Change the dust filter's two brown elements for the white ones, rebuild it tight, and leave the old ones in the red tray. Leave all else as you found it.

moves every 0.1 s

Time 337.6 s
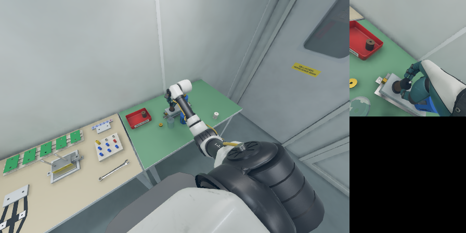C550 R496641401499600500451500587033t515523623i523570625m506572625r490543557l478542551e536613309 E466550

R499498499500558499500
R500499499500560499500t500499501i500502501r500500503l500500503
R499499499500560498500m500501501r500501503l501498505
R499498500500560498500r500501503l501498503
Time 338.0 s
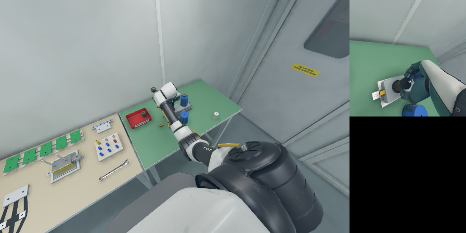C550 R496642402499600499532501595037t514521625i524573625m506573625r490542561l478540556e518613306 E466550

R499497500500558498500t501505500i500496500m501498501r500498505l501499504
R500497499500551499500t501506500i500494500m501495500
R500497498500542499500t500506500i500494500m500494500
R500498498499535499500t500503499i500498499m500498499
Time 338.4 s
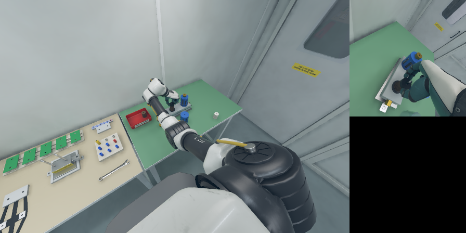C550 R496641402499600501587500549030t515525625i524569626m507570626r490540566l479539560e505600314 E466550

R499498498499529499500t502518495i499492498m499492497r500500498l500500498
R499497498500517499500t504532488i498485495m499486494r500500497
R500497498500500500500t506538483i497480493m499482492l501500497
R500497498500482500500t506536484r500500497l501501497
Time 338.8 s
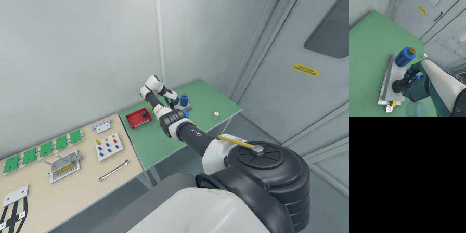C550 R496642402500600500596500526025t514529624i524569625m505569625r490540564l479539558e501591319 E466550

R501497498500469500500i498479493m500482493r500500497
R500497498501463500500t504533486i498480494m500484494r500500497l501500498
R500497498500455500500t503529489i498483495m500486495r500500497l500500498
R500498499500446500500t502524491i498486496m500489496l500500498
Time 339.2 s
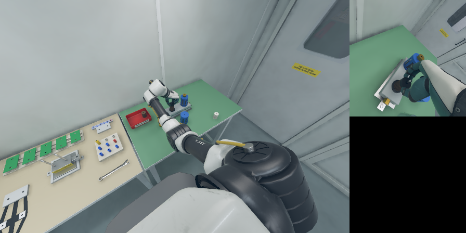C550 R496642401500600500571500571025t515529624i524569625m505568625r490540560l479540555e509606310 E466550

R500498499500440500500t502519494i498488497m501491497r500501497l500500498
R500497498501439500500t502516495i499490498m501493498l500501498
R499497499500440500500t502514496i499491498r500501498l500501498
R499498499500442500500t501513497m500494498
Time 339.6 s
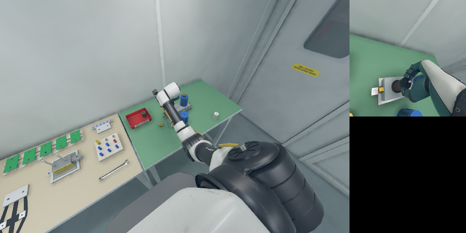C550 R496641402501600500492500600026t515527624i524569625m506569625r490541557l478541552e526615306 E466550

R499498498500443501500t502515496i498490498m500493498r500501499l500501499
R499497498500445501500t502519494i498490497m500492497
R499497498500447501500t503521494i498489497r500501499
R499498498499448501500m500491497r499501499
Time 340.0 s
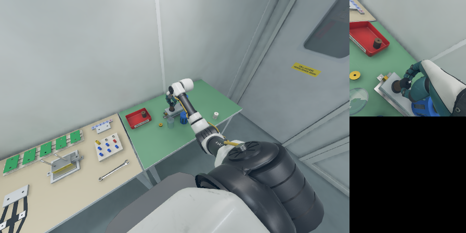C550 R496641401501600500424501565026t514527624i523568625m506568625r490542556l478542551e540609313 E466550

R498497498499450501500t503523493i499488497m500491497
R498497498500458501500r500501500
R498497498500465501500t503524492
R499497497500468500500t503523493m500492497
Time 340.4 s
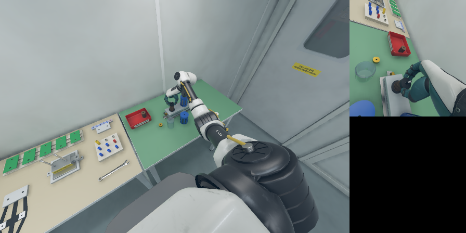C550 R496641401500600500400500508026t515527624i524567625m506567625r490543556l478542551e536597325 E466550

R499497497500472500500t503521493i498490497m500493497
R498497497500484500500t503520494m500493498
R498497497500495500500
hold
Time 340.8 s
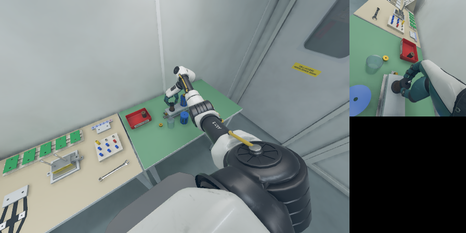C550 R496641401500600500402500483026t516526624i523568625m506567625r490543556l478542551e530588330 E466550

R499497496500500500500
hold
R500498497
hold
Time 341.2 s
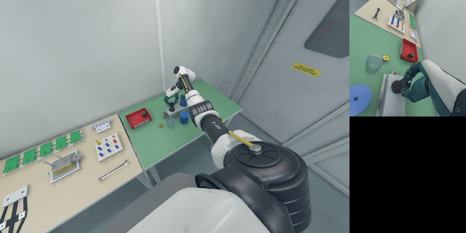C550 R496641401500600500402500482026t515527624i523568625m506568625r490543556l478542551e530588330 E466550

hold
hold
Rt501520494
R499497497t500510498i500495499m500497499
R498497497500501500500t501500500i500499500m500499500
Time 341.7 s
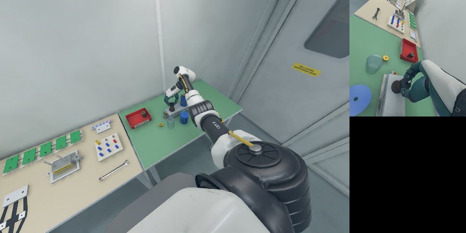C550 R497641401500600500402500482026t515526624i523568625m506568625r490543556l478542551e530588330 E466550

R498498497500509500500t500498500i500502500m500502500
R499498497500521500500t500497500i499505500m500504500
R500498497500530500500t500496500i500506500m500506500r500499502l500499501
R500498497500533500500i500504500r500498504l500500503
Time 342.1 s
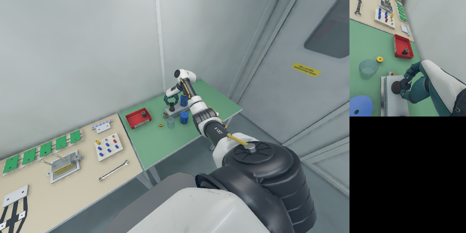C550 R496641401500600500400500508035t514521625i523572625m506571625r490543557l478542551e536597325 E466550

R500499498500538500500r500499503l500499503
R499499498500545500500r500499506l501498506
R498499498500551500500
R499498499501554500500t500501500r500499505l500500503
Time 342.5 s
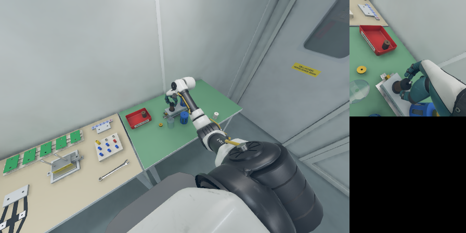C550 R496641401500600499424501565039t515519625i523574625m506574625r490541563l478539557e540609314 E466550

R499498499501555500500r500500502l500500502
R499499499500557499500r500500502
R499499499500558499500
R499498499500560499500
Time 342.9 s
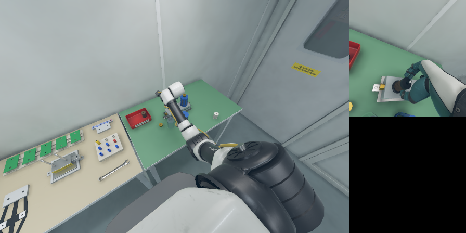C550 R496641402499600500494500600038t515520625i523574625m506574625r490540566l478539559e526615306 E466550

R499498499500561499500
R499498500500559499500
R499498499500557498500t500506500i500495500m500495500
R500498499500549498500
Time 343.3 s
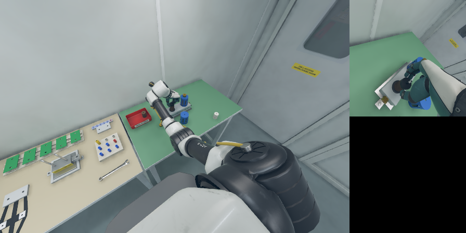C550 R496641402499600500571501571036t515522625i523573625m506573625r490540566l478539559e509607310 E466550

R500497498499540499500t500506500i500495500m500495500
R500498498499535500500t500501500i501500500m500499500
R500497498499527499500t502517495i499492498m500492497r500500498l501500499
Rt504531488i498485496m499484494r500500497l501500497
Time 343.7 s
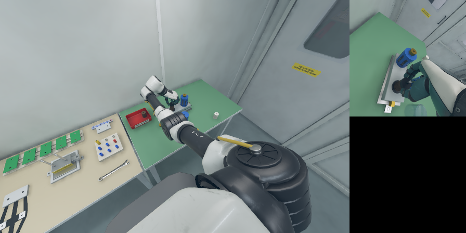C550 R496641402500600500596500527028t515527625i524569625m506570626r490540566l478539559e501592319 E466550

R500497497500496500500t504535485i498482494m499482492
R500497497500479500500t503531487i498484495r500500497l501500497
R500497497500468500500t502530488i498483495m500482493r500500497
R500497498500461500500t501528489i498484495m500484494l500500498
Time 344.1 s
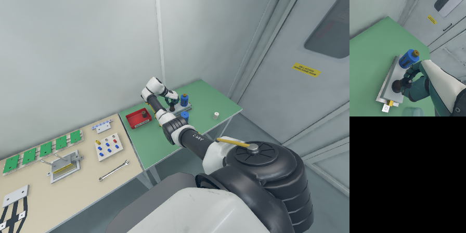C550 R496641401500600500588500548024t517529624i524568625m506569625r490540562l479539556e504599314 E466550

R500497498500452500500t500524491i498486496m500486495r500500497l500500498
R500497498500444500500t499520493i498489497m500489496l500500498
R500497498501440501500t499516495i498491498m500490497r500501497l500501498
R500497498501439501500t498514496i499492498m500492497l500501498
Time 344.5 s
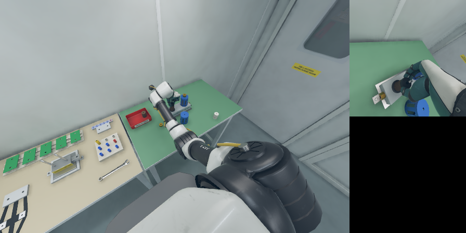C550 R496641401500600499531501595025t516528624i524568625m506569625r491540559l479540553e518613306 E466550

R500497498501440500500t499513496
R500497499500441500500m500491497r499501498l500501499
R499497499500442501500t500517495i499491498m500489497
R499497499500444501500t501523492i498488497m500487495r499501499l500501499
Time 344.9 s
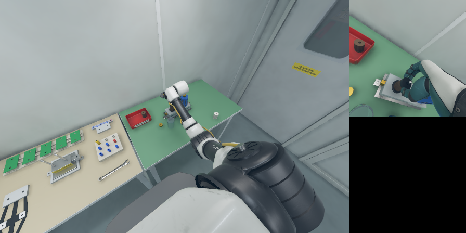C550 R496641401501600500450501586026t515528624i524567625m506569625r490542556l478541551e535613309 E466550

R500497499500445501500t502526491i498488497m500486495r500502499
R500497499500448501500t502525492i498489497m500487495
R499497499500452501500t502524492i499490497m500488496
R499497499499460501500t502523493m500489496
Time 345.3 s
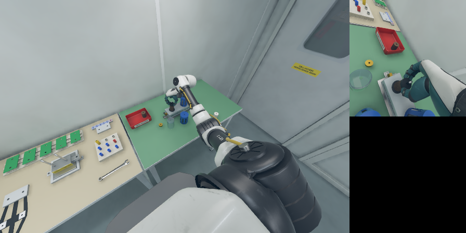C550 R496641401501600501404501529025t515527624i524566625m506568625r490543556l478542551e539603320 E466550

R499497499499466501500t501521494i499492498m500490497
R499497499500469501500t501519494i499493498m500491497
R499497498500476501500t500510497i499496499m500495498
Rt500501500i500499500m499500500
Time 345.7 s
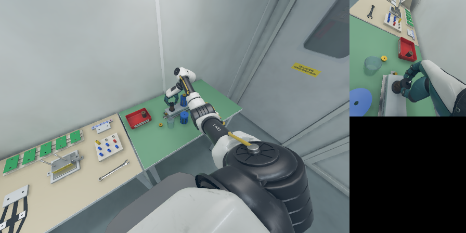C550 R496641401500600500401500486026t515527624i524566625m506568625r490543556l478542551e531590330 E466550

R499497498500505500500t500498500i500502500m500502500
R499497498500521499500t500497500i500504500m500505500
R499498498500530500500t500495500i500507500m500506500r500499502l500499501
R500498497500533500500m500503500r500496504l501497503
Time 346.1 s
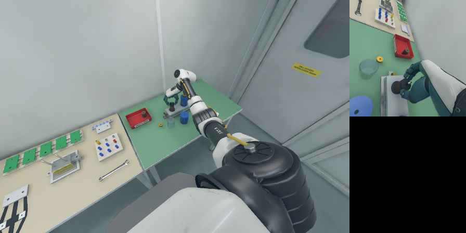C550 R496641401500600500400500508035t515522624i524571625m506573625r490543556l478541551e536597325 E466550

R500498498500539500500t500497500i500503500m500501500r500499505l501498505
R499499498500545500500t500499500r500499503
R498499498500550500500r500501505l500500502
R499499499500553500500t500501500l500501503
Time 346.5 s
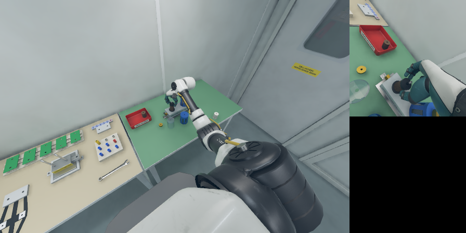C550 R496641401500600500424501565039t515519625i524574625m506574625r490541561l479539556e540609314 E466550

R498499499501555500500l500500503
R499499499501557500500r500500502
R499498499500558499500
R499498499500559499500r500499501l500500501
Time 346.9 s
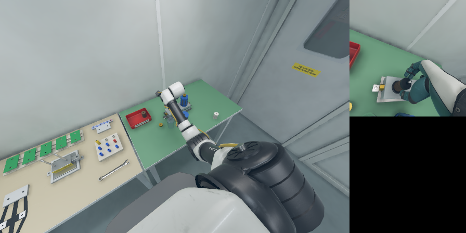C550 R496641402499600500494500600038t515520625i524574625m506574625r490541565l478539558e527615306 E466550

R499499499500560499500r500499501
R499499499500560499500
R499498499499557498500t500505500i500496500m500495500
R499497499499549498500
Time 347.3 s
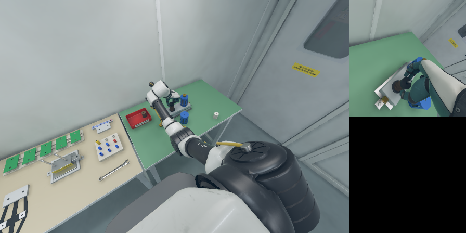C550 R496641402499600500571501571036t515521625i524573625m506573625r490540566l478539559e509606310 E466550

R500497499500540499500t500505500i500496500m500495500
R500498498500535499500t500504500i500496501m500501500
R500497497499527499500t501507499i499498500m500496499
Rt502524492i498490497m500488495r500500498l501500498
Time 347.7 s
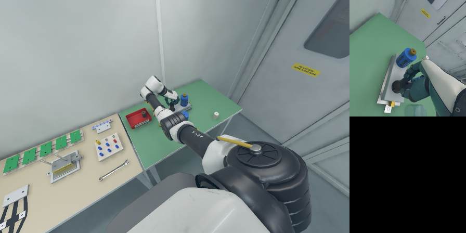C550 R496641402500600500596500527029t515526625i524569626m506571626r490540566l478539559e501592319 E466550

R500498498500496500500t503527490i498487496m500485495r500500497
R500497498500479500500t503528489i498484495m499484494l501501497
R500497497500468500500t502526491i498486496m499485495r500500497
R500497498500462500500t501524492r500500497l500500498
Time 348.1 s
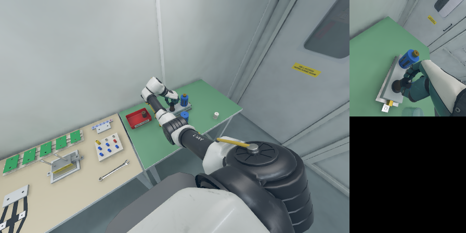C550 R496641401500600500588500548025t516528624i524568625m506569625r490540563l479540556e504599314 E466550

R500498498500452500500t501526491r500500497l500500498
R500498498500443501500
R500498498501440501500t501525491m500487495r500500497l500501498
R500498498501439500500t500521493i499488497m500488496l500501498
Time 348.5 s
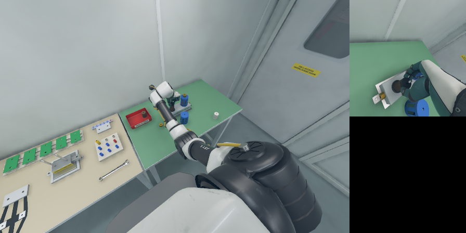C550 R496641401500600499530501595025t516528624i523568625m505568625r490540560l479540554e518613306 E466550

R500497499500441500500t500519494i499490498m501489497r500501497l500501498
R499498499500441500500t500517495m501490497l500501498
R499498499500443501500t500516495i499492498m500491497
R499498498500444501500t500514496i499494498m500493497r499501499
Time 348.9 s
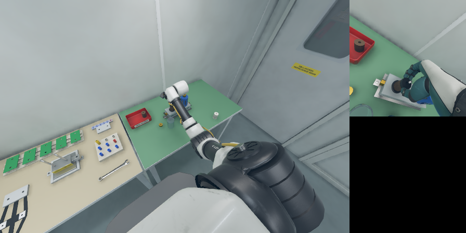C550 R496641401501600500449501586026t515527624i524567625m506569625r490541557l478542551e535613309 E466550

R499498499499446501500t500512497i499495499m500493498
R499498499499447501500t501514497r499502499
R499497499499453501500t502521494i499492498m500490497
R499497498500461501500t503522493i499492497
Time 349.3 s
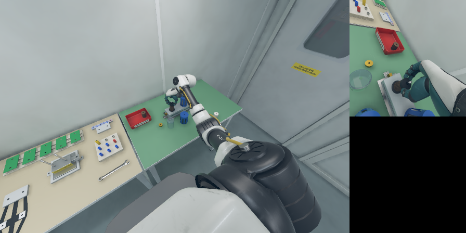C550 R496641401501600500404501529026t514526624i524567625m506568625r490543556l478542551e538602321 E466550

R499498499500466501500t502521494i499492498
R499498499500468501500t502520494i499493498
R499497498500476500500t500510498i499496499m500495499
R498497498500489500500t499500500i500499500m499500500
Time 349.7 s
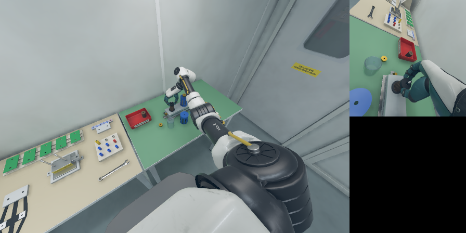C550 R496641401500600500401500486026t515526624i524567625m506568625r490543556l478542551e531590330 E466550

R499498498500505500500t499498500i500502500m500502500
R499498498500521500500t499497500i500504500m500505500
R500498497500530499500t499496499i500507500m500506500r500499502l500499501
R500498497500533500500t501496499i500505500m500504500r501497503l500500503
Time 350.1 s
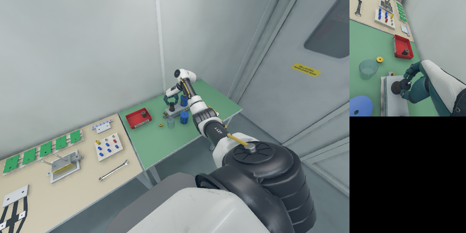C550 R496641401500600500400500508035t514521625i524571625m506572625r490543556l478542551e536597325 E466550

R500499498501539500500t501498500r500498506l500499503
R499499498500546500500r500499504l501498506
R498499498500551500500
R499498499501553500500t500501500r500500502l500500503
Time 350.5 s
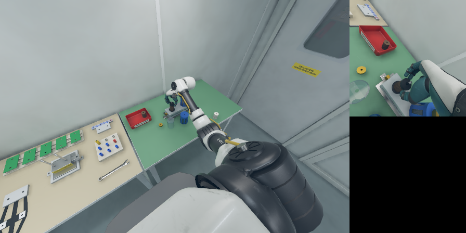C550 R496641401500600499424500565039t515519624i524573625m506574625r490540562l478539557e540609314 E466550

R499499499501555500500r500500502l500500502
R499499499500557500500r500500502
R499498499500557499500r500500502
R499498499500559498500r500500502
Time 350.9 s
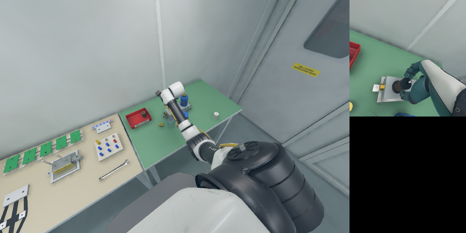C550 R496641402499600500494500600039t515520624i524573625m506574625r490540564l478539559e527615306 E466550

R499499499500561498500r500500502
R499498500500560499500
R499498499500557499500t500505500i500496500m500495500
R500497499500549498500
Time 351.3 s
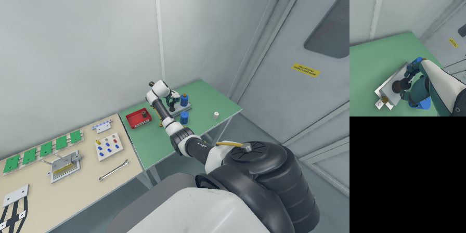C550 R496641402498600500571501570037t515521624i524573625m506573625r490540566l478539559e509606310 E466550

R500497498499539498500t500505500i500496500m500495500
R500497498499535499500t500501500i500501500m500499499
R499497498500528500500t501515496i499494499m500492497r500500499l501500499
R499497498500514500500t504534487i498484495m499484493r500500497l501500498
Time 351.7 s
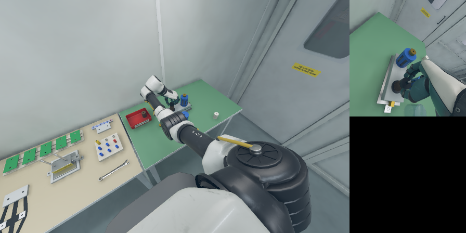C550 R496641402500600500596500527029t514526624i524570625m506570625r490540566l478539559e501592319 E466550

R500498498500504500500t506542480i497478493m499478491l501500497
Rt505534485i498482494m499482492r500500497
Rt504533487i498482495m500482493r500500497l501500498
Rt504531488i498483495m500484494r500500497l500500498
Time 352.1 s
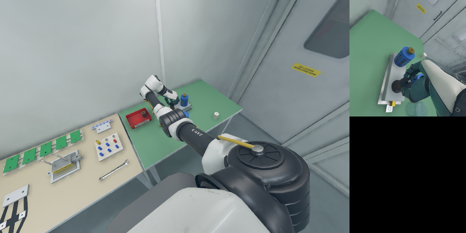C550 R496641402500600500597500523025t515528624i524568625m506568625r490540562l479539556e501590320 E466550

R500497499t503527490i497485496m500485495r500500497l500500498
R500497499t502523492i498488497m500488496r500500497l500500498
Rt502519494i498491498m500490497r500501497l500501498
R501497499t501515496i499492498m500492497l500501498
